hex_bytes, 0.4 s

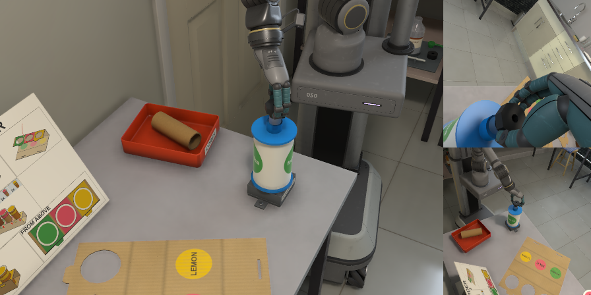R 88 600 792, 0 100 0, 16 0 -99, 33, tips 12 17 104, 20 62 105, 5 62 105. Base. Camera 831, -2 66 75, 100 3 0

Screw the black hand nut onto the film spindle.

80580D8187F77FDD10C62800800800800800800800800800800800800
